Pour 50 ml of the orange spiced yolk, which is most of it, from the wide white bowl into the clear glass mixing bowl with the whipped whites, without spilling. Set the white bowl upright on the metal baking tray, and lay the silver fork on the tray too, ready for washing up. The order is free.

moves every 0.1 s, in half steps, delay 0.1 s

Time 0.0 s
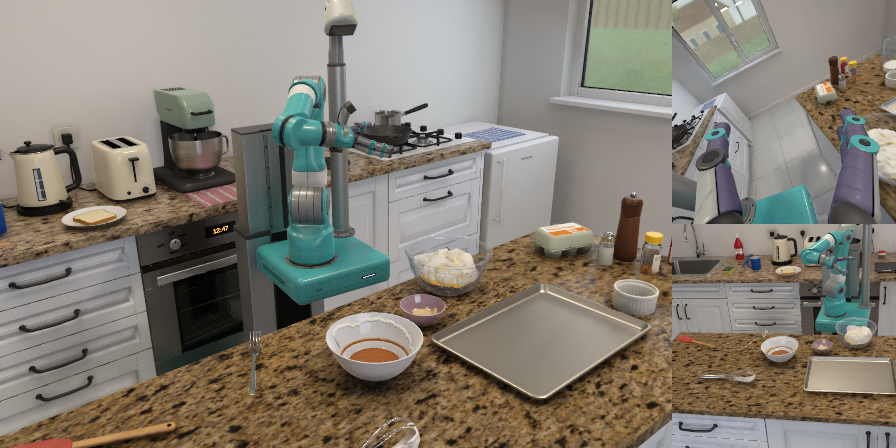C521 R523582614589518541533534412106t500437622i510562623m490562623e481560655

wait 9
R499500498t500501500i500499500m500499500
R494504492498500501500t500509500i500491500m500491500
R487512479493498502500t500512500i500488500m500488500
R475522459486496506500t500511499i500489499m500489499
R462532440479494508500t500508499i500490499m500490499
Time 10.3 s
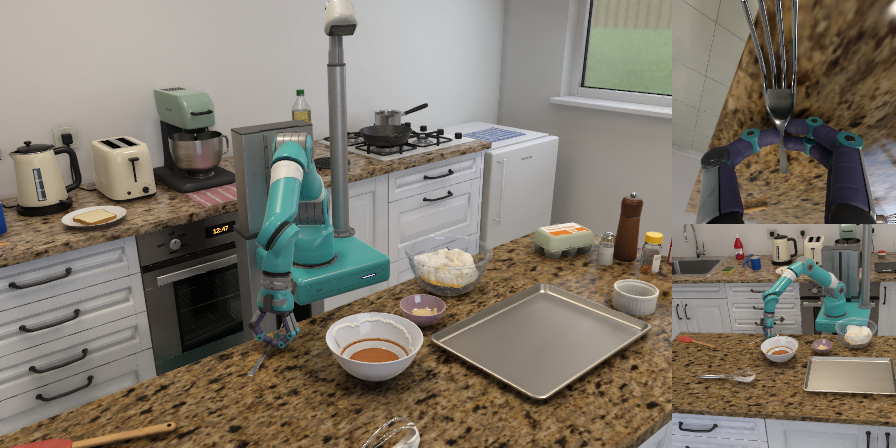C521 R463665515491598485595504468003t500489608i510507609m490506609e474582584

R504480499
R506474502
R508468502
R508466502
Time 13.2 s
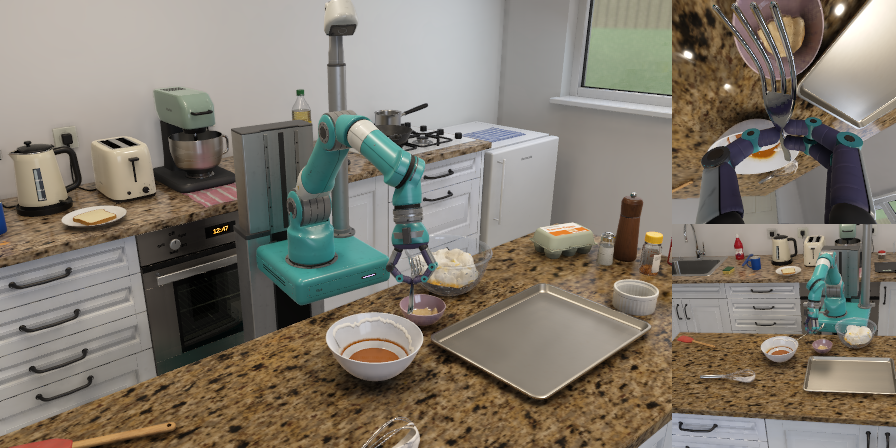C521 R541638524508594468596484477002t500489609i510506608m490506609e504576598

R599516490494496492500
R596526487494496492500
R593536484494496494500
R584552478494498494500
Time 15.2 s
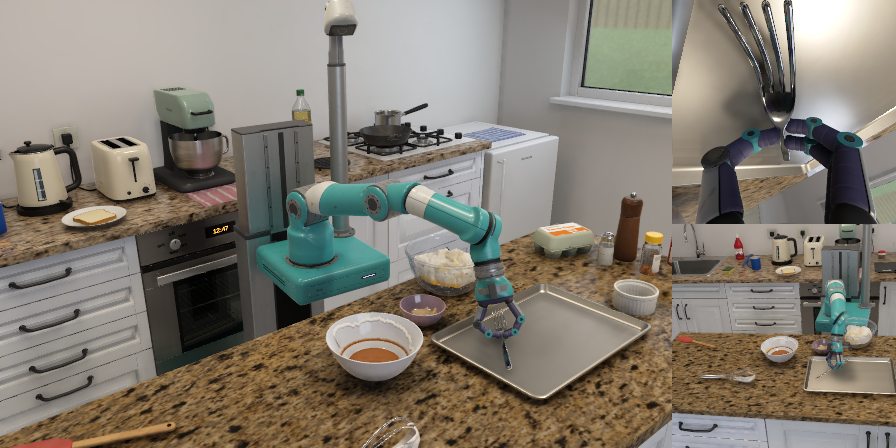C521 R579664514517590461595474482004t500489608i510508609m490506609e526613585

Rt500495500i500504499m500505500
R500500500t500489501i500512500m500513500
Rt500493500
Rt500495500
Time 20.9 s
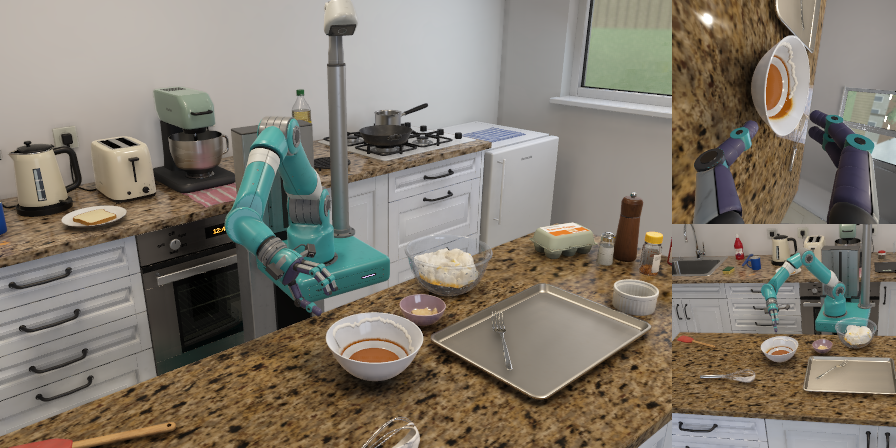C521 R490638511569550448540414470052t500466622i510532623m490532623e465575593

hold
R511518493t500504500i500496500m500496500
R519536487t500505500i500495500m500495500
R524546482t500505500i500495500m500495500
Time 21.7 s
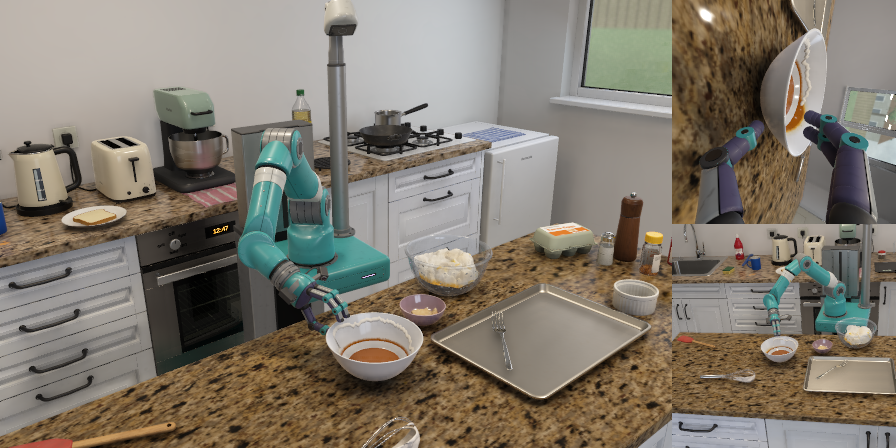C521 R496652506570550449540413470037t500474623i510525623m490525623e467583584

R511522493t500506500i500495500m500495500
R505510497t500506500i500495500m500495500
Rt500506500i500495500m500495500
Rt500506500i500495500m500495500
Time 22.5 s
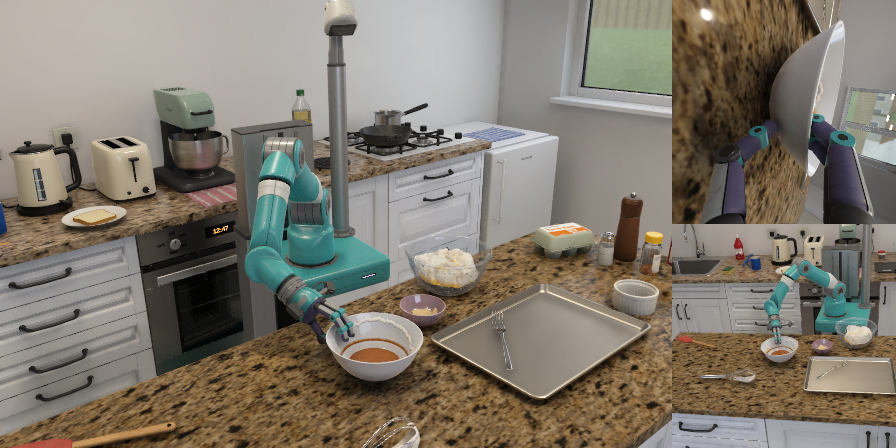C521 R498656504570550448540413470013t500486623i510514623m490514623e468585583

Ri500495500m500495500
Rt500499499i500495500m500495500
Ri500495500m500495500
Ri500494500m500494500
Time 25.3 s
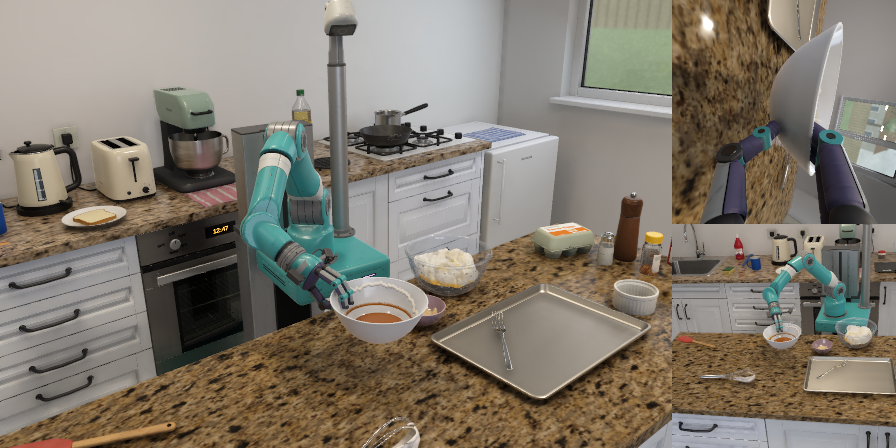C521 R501635509575550456544413475000t500490621i510504622m490504622e470575591

R533450537499470498500
R533464542501468498500
R534474546501468498500
R531484555499468498500
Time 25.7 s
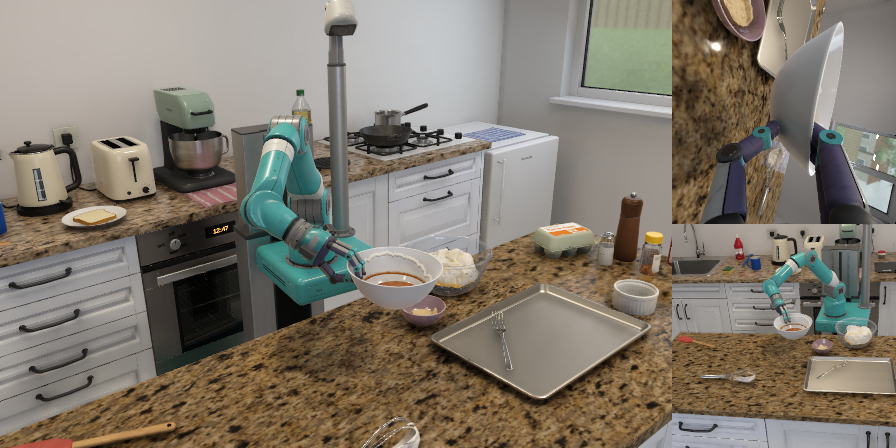C521 R508626517582550474548414485000t500490621i510504622m490504622e471574593

R526488564498470499500
R521488569500472506500
R516486570500472513500
R514484571501474517500
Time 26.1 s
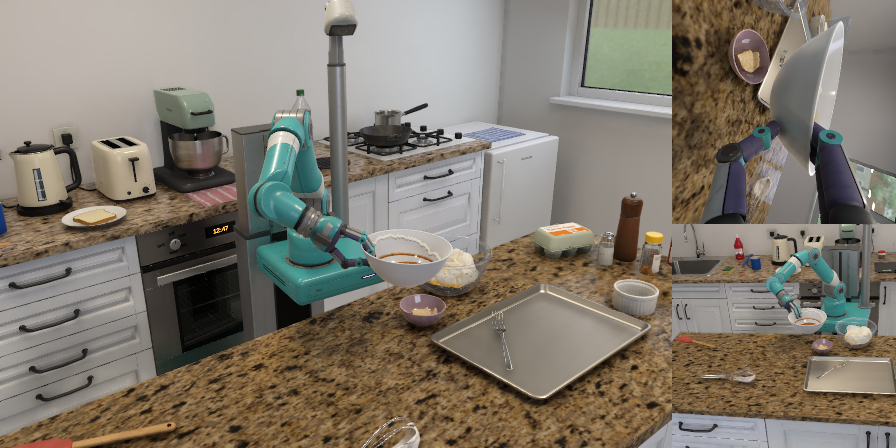C521 R513623530584553489552415494000t500490621i510504622m490504622e473571597

R512484571501478519500
R511482568500480521500
R513480569499480523500
R513480567499482523500
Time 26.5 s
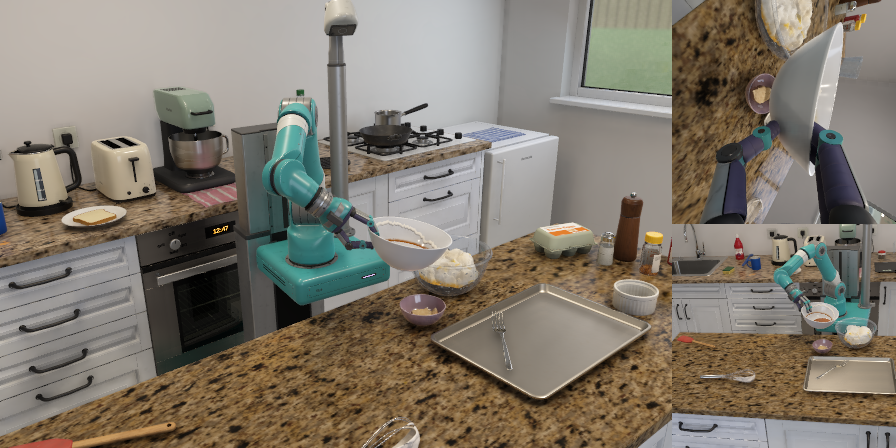C521 R516620545576565503565424504000t500490621i510504622m490504622e476565606

R514480563499482523500
R515480559497484524500
R517478553495486524500
R518480545496490520500
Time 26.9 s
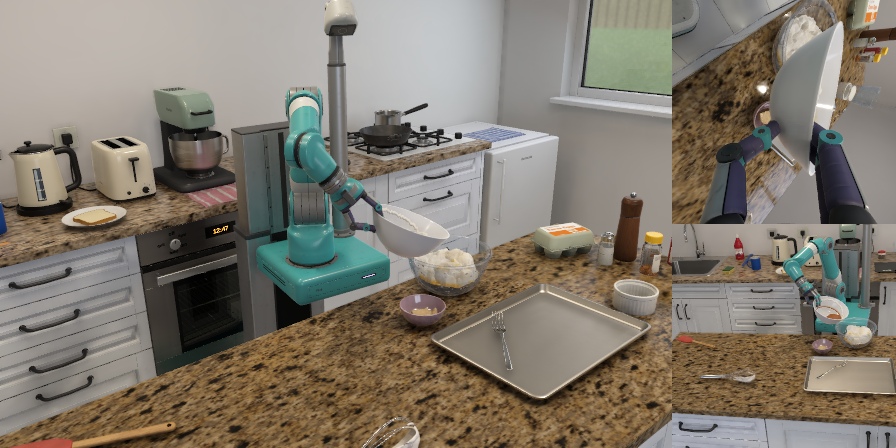C521 R519617558562578510577438514000t500490621i510504622m490504622e480561618

R514484536497492516500
R508490521499494510500
R505492512501496504500
hold
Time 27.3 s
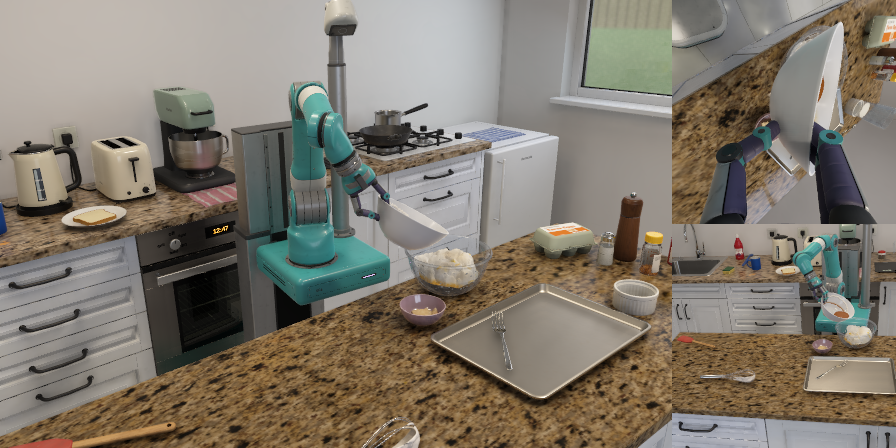C521 R521614566549586511584450521000t500490621i510504622m490504623e481559625

R501496502
hold
R500498500
hold
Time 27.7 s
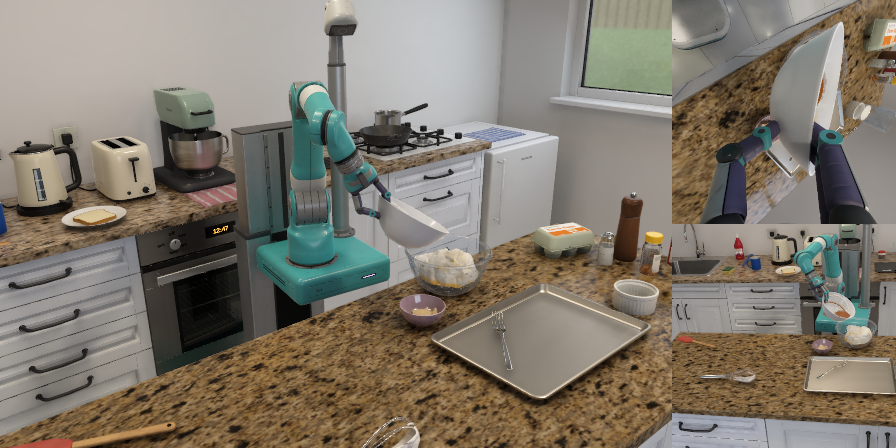C521 R522613567549586512584450521000t500490621i510504622m490504622e481559625

hold
hold
hold
hold
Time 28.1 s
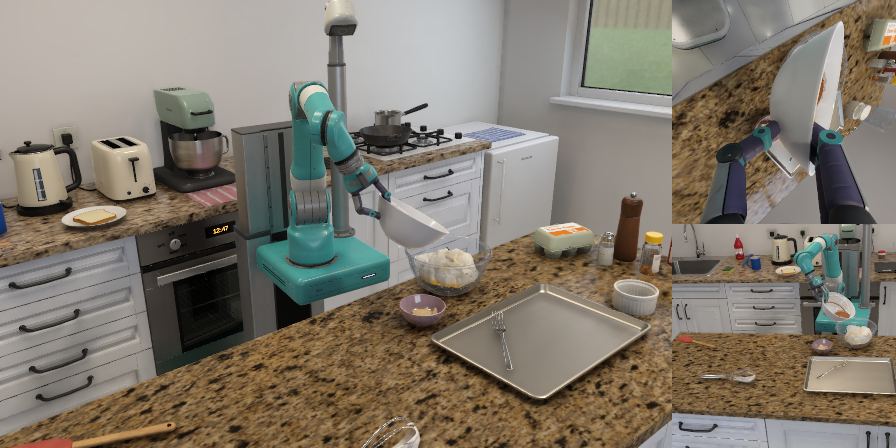C521 R522613567549586512584450521000t500490621i510504622m490504622e481559625

hold
hold
hold
hold
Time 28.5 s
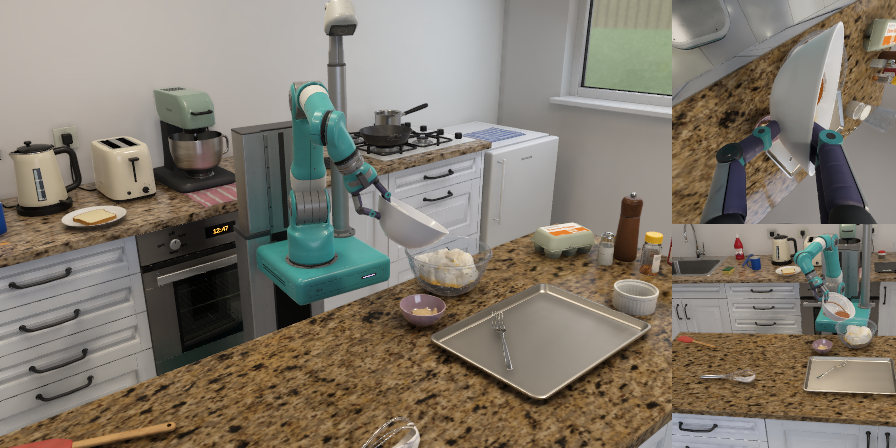C521 R522613567549586512584450521000t500490621i510504622m490504622e481559625

hold
hold
hold
hold
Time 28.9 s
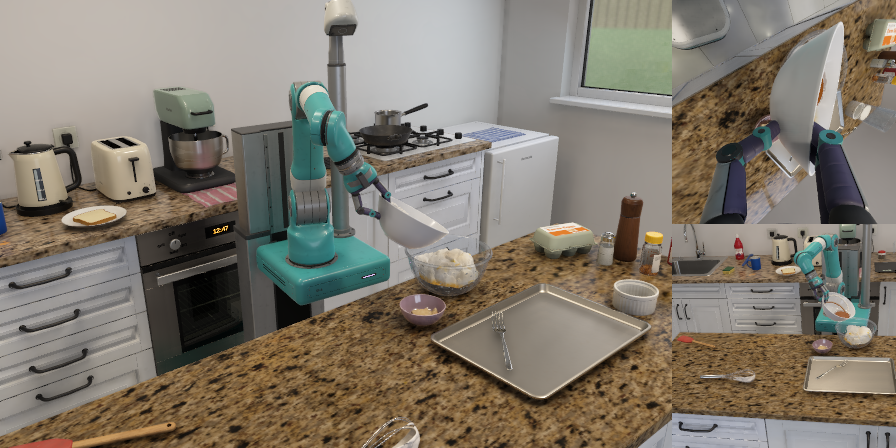C521 R522613567549586512584450521000t500490621i510504622m490504622e481559625

hold
hold
hold
hold
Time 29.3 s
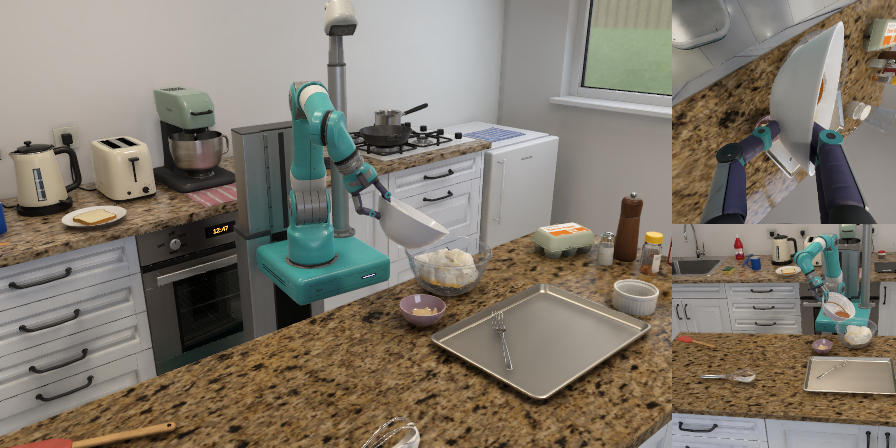C521 R522613567549586512584450521000t500490621i510504622m490504622e481559625

hold
hold
hold
hold
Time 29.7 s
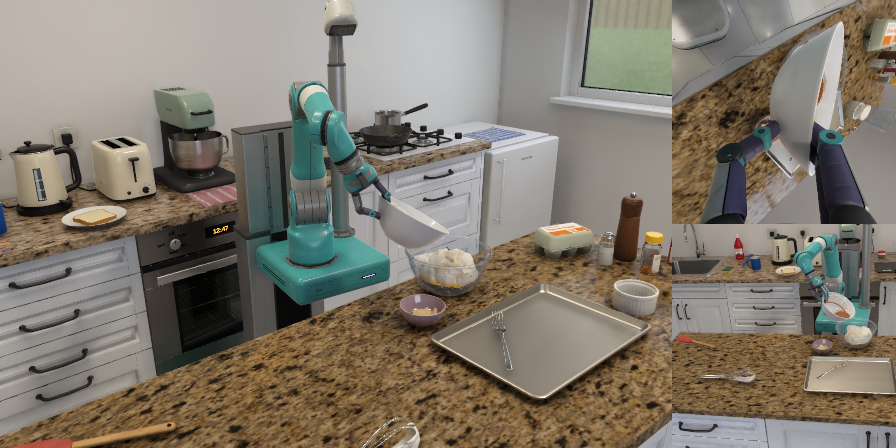C521 R522613567549586512584450521000t500490621i510504622m490504622e481559625

hold
hold
hold
R500498500500500500500
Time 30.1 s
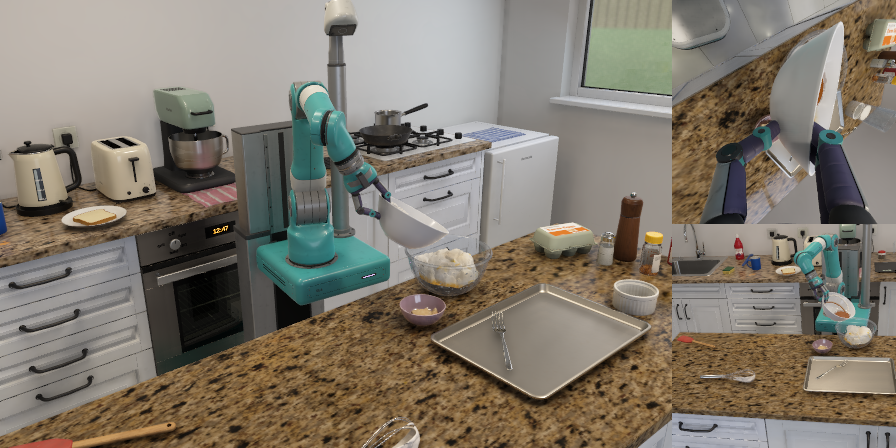C521 R522613567549586512584450521000t500490621i510504622m490504622e481559625

R502496501501500502500
R504492501500500506500
R510488503497500511500
R513486504495500517500
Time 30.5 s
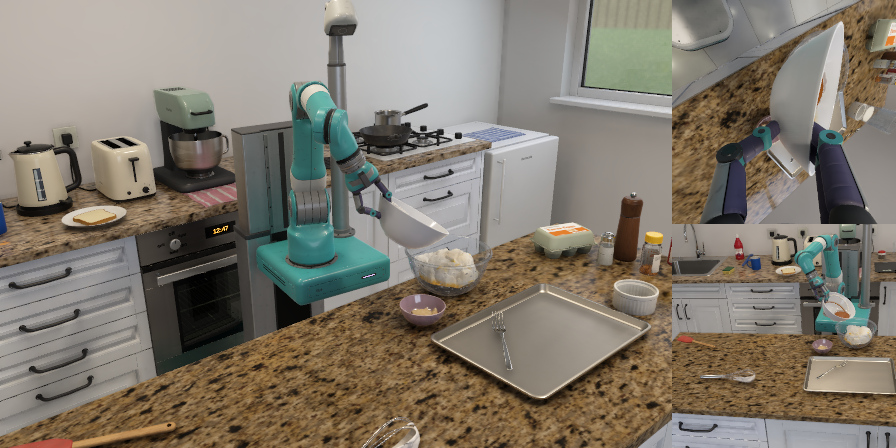C521 R522613567545589511586454521000t500490621i510504622m490504622e482559625

R515484505494500519500
R513486504497500518500
R513486504497500516500
R511488503496500513500
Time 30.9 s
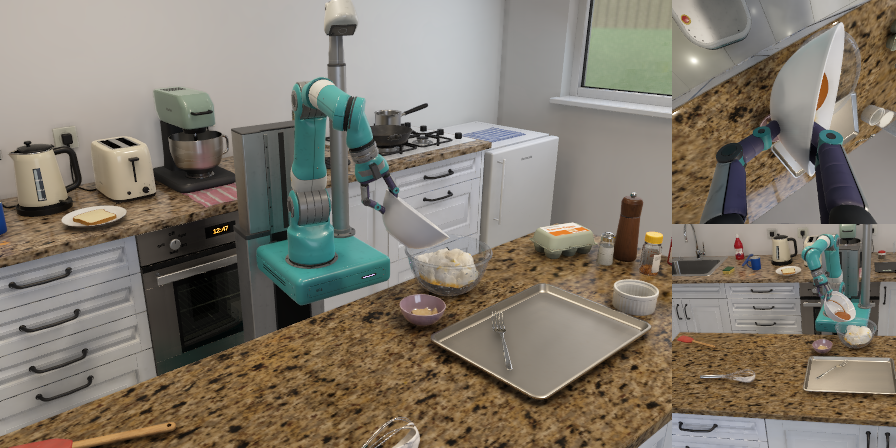C521 R525610568533594508591466523000t500490621i510504622m490504622e484559625

R511490503497500511500
R510490503497500510500
R508490500498500508500
R508492502498500506500
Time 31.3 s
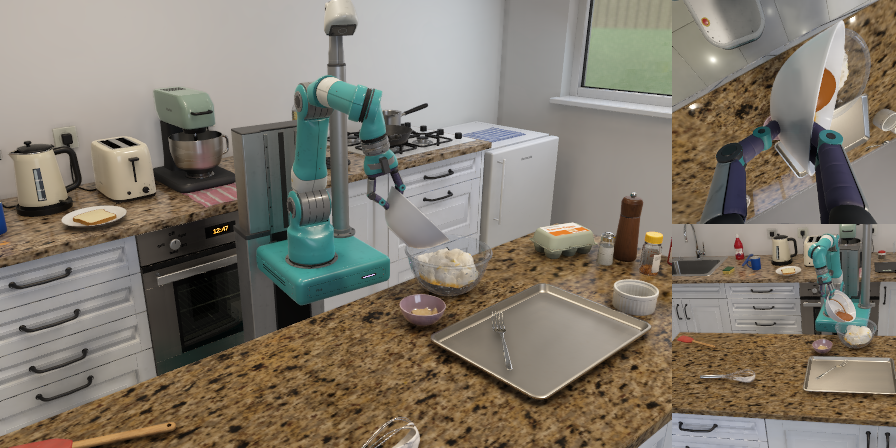C521 R528608568522597505594477524000t500490621i510504622m490504623e486560624

R506494502499500504500
R506494502499500504500
R506492502500500506500
R506492502498500506500
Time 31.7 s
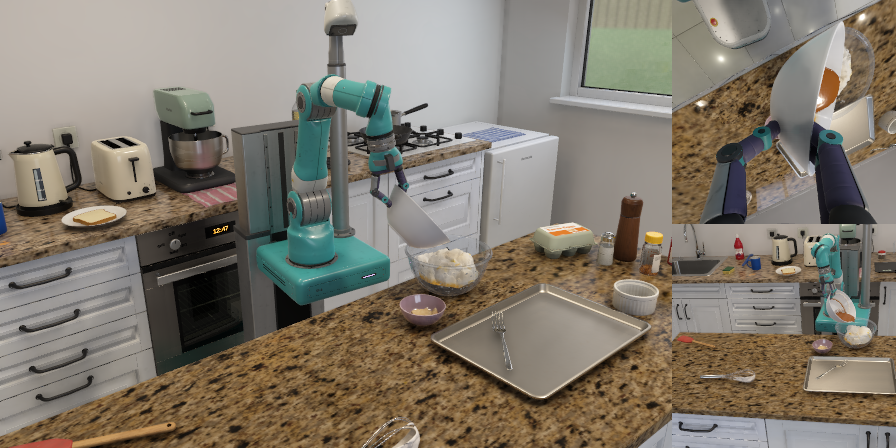C521 R529608569518598504595482524000t500490621i510504622m490504623e487560623

R506494502499500504500
R506494502499500504500
R508494502498500506500
R508492502498500506500t500519490i500483491m500482490
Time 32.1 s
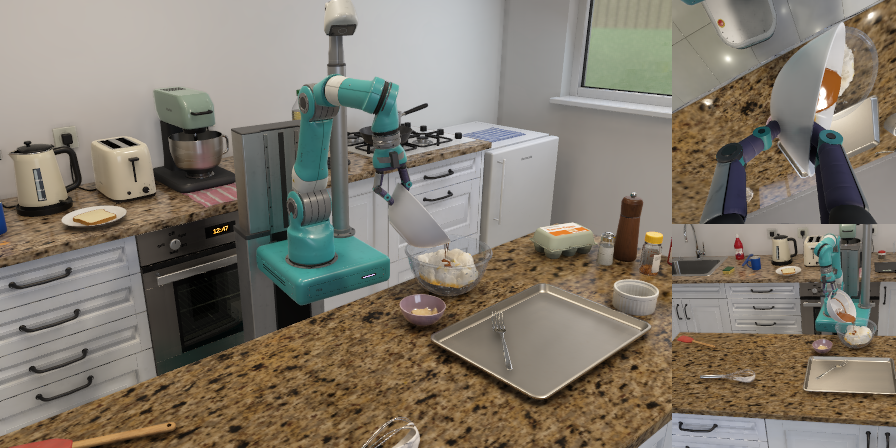C521 R530607569513599503596487524000t500490621i510504622m490504623e489560622

R506492502498500506500
R506494502501500504500
R508494502501500504500
R508494502498500506500
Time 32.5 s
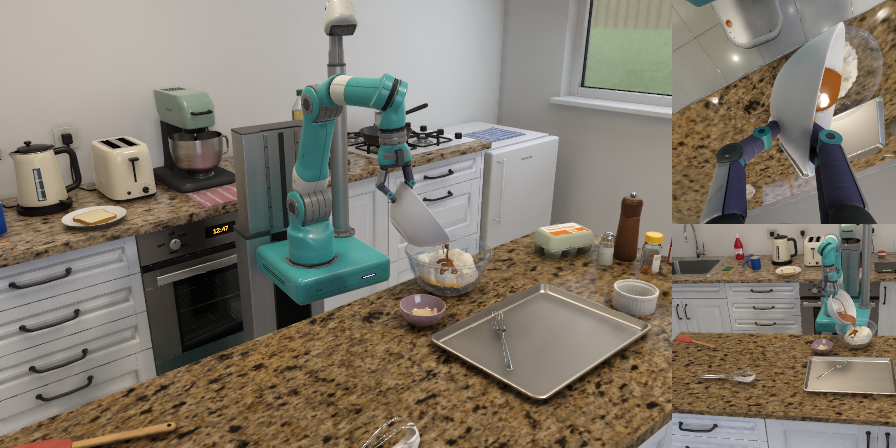C521 R532606569508600502597492524000t500490621i510504623m490504623e491561621

R508494502498500506500
R506494502498500506500
R506494502498500506500
R508494502498500506500
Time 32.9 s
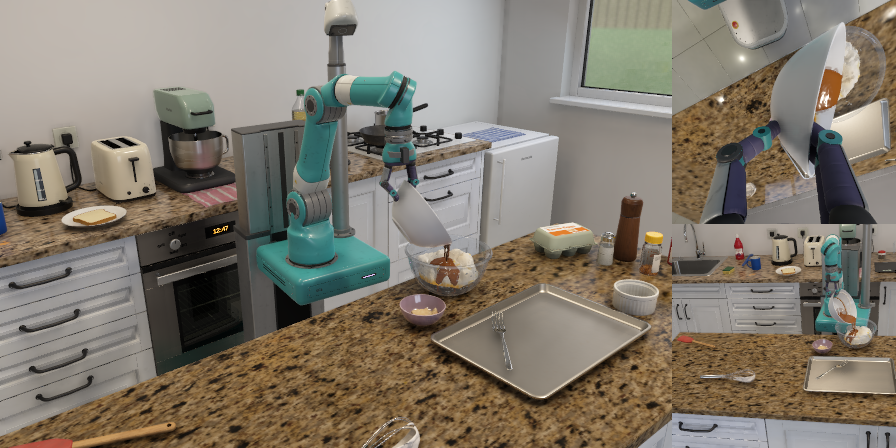C521 R533605570503600501597497524000t500490621i510504623m490504623e493561620

R508494502499500504500
R508494502499500504500
R506494502498500506500
R508494502498500506500
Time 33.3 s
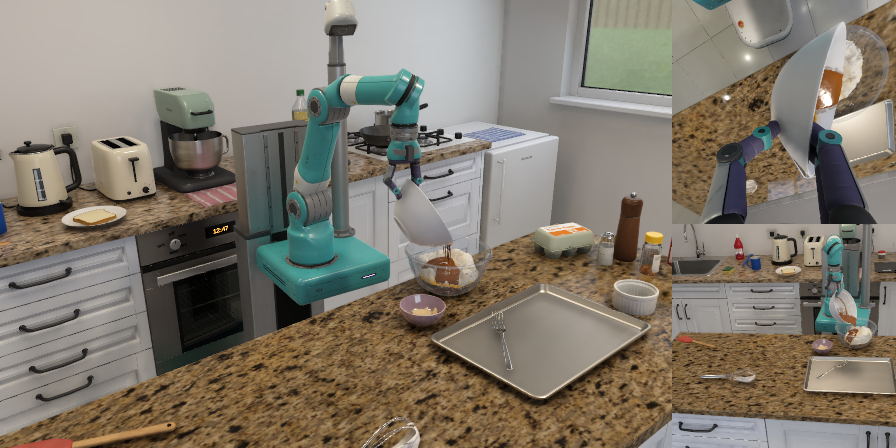C521 R535604570498600500597502524000t500490621i510504623m490504623e495562620

R508494502499500504500
R504496501499500502500
hold
R500498500500500500500
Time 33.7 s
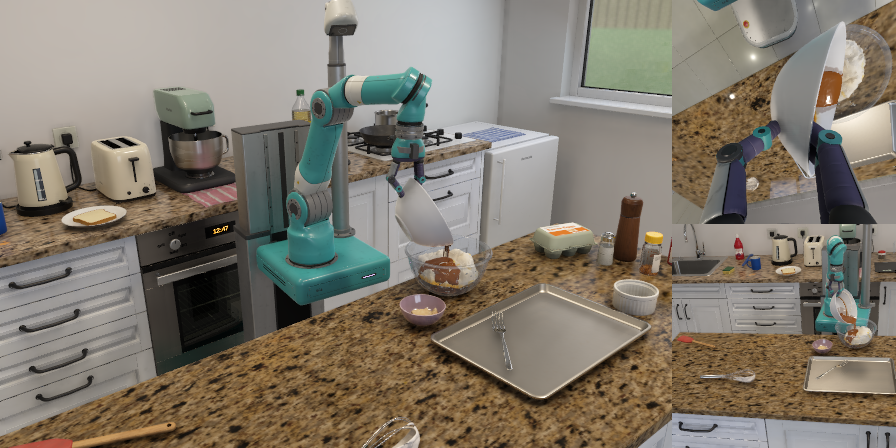C521 R536604570495600499597505524000t500490621i510504623m490504623e496563619

hold
hold
hold
hold
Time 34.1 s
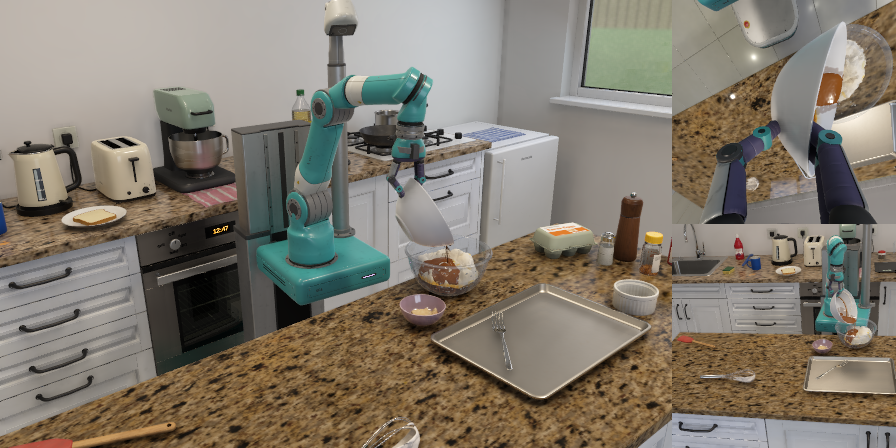C521 R536604570495600499597505524000t500490621i510504623m490504623e496563619

hold
hold
hold
hold
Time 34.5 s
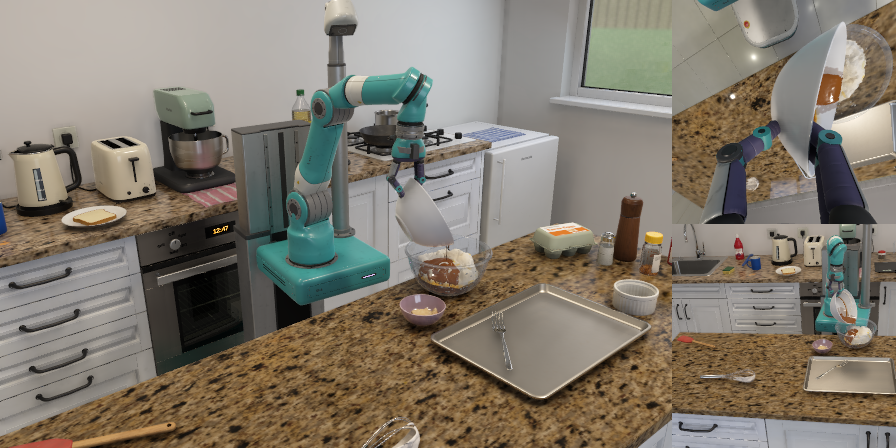C521 R536604570495600499597505524000t500490621i510504623m490504623e496563619

hold
hold
hold
hold
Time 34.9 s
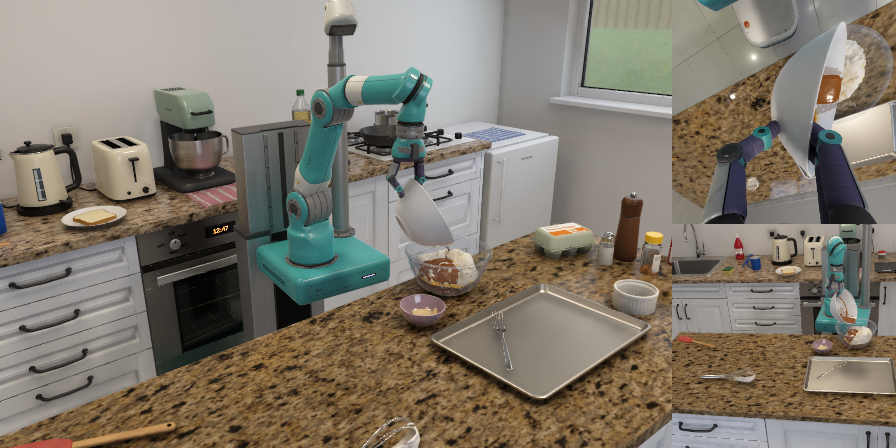C521 R536604570495600499597505524000t500490621i510504623m490504623e496563619

hold
hold
Ri500483490
hold
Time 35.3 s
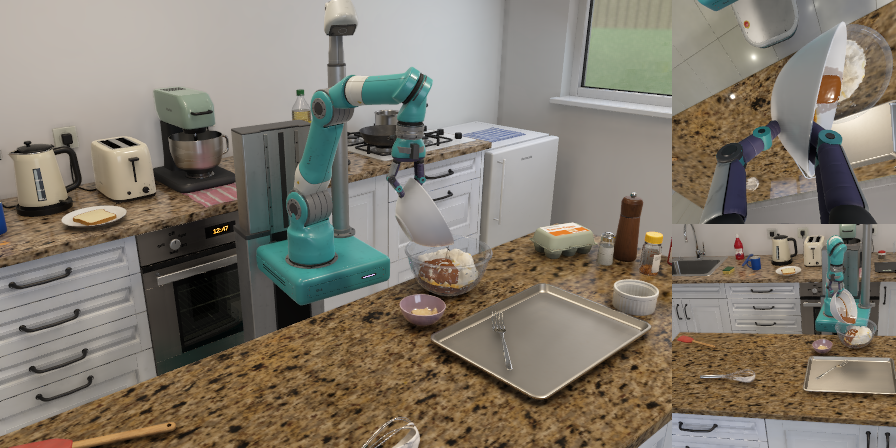C521 R536604570495600499597505524000t500490621i510504623m490504623e496563619

R494498500501500496500
R490502499502500492500
R482504497505500485500
R476508495504500480500
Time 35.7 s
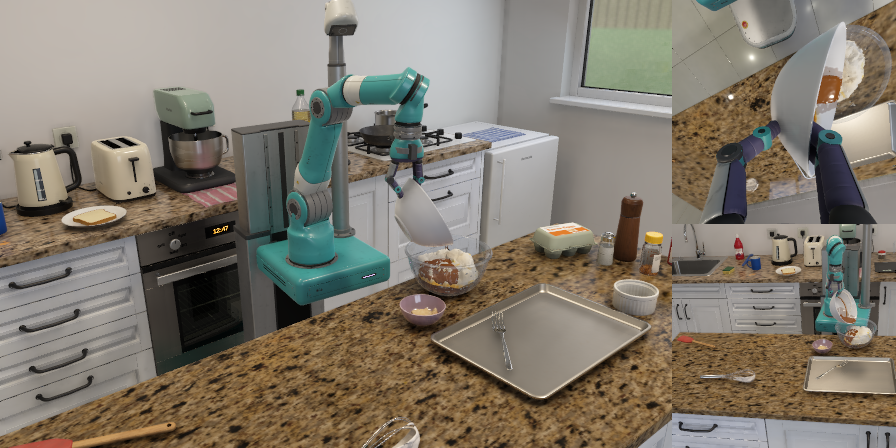C521 R535604570497600499597503524000t500490621i510504623m490504623e495562620

R473510494505500476500
R473512494506500475500
R473514494506500475500
R473514494506500475500
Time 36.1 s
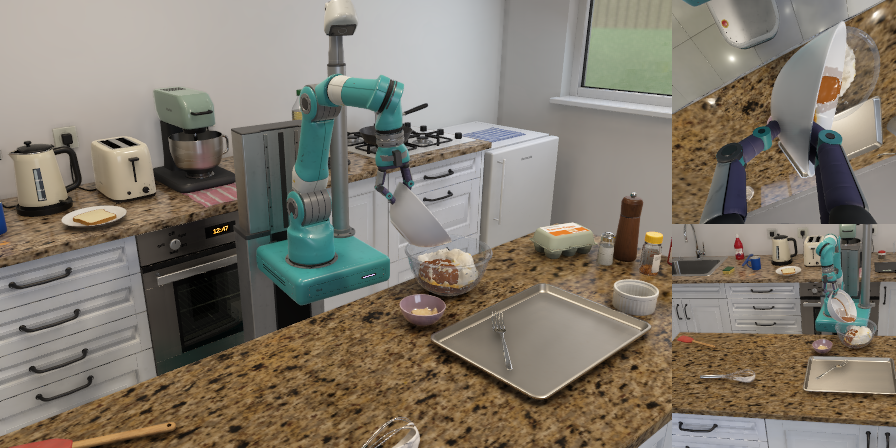C521 R529607569516599504596483524000t500490621i510504623m490504623e487560624

R476514495508500475500
R478514496508500475500
R479512494505500476500
R481512494505500476500
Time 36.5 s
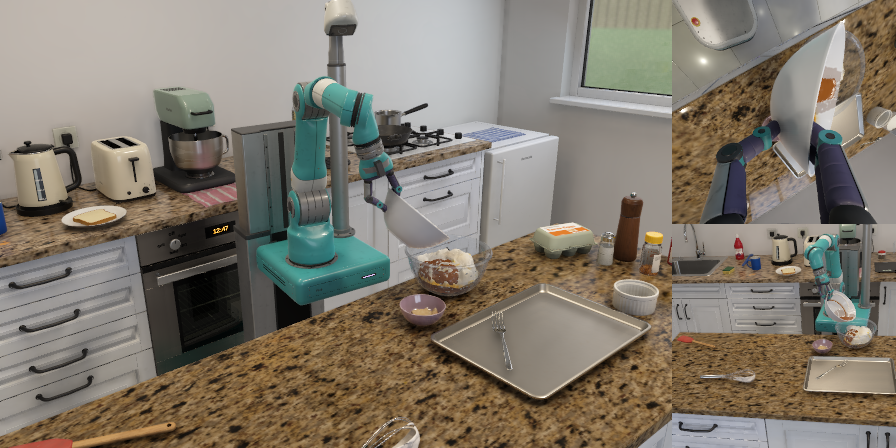C521 R525610568532594508592467523000t500490621i510504623m490504623e484559625

R487514494506500475500
R499516491506500473500
R522518482507502469500
R547522470508502467500
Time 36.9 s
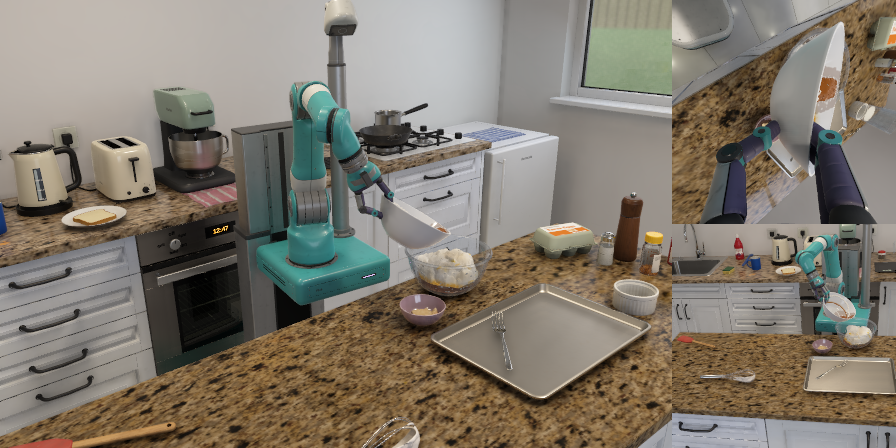C521 R524614566551585512583448520000t500490621i510504622m490504623e482560622

R561524464509502465500
R567524464509504465500
R576524463509504465500
R583524460507506464500
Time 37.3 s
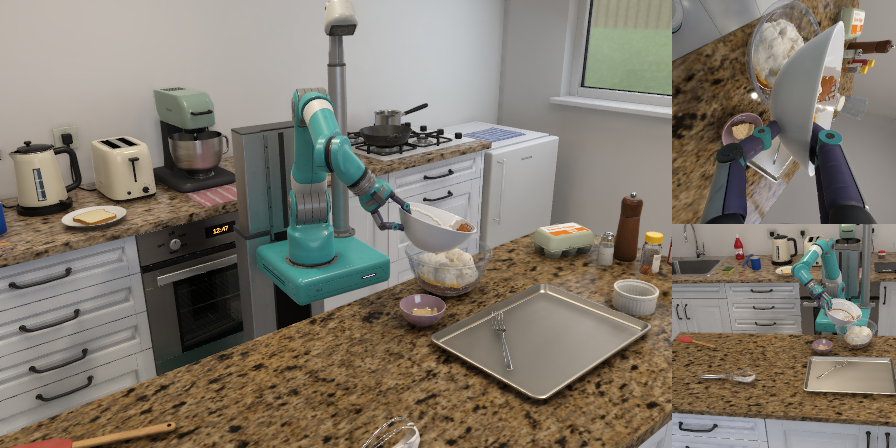C521 R536619560568572516570430516000t500490621i510504622m490504623e484562613

R588522458505506468500
R590518458504506472500
R593512457502508480500
R595508456502508488500
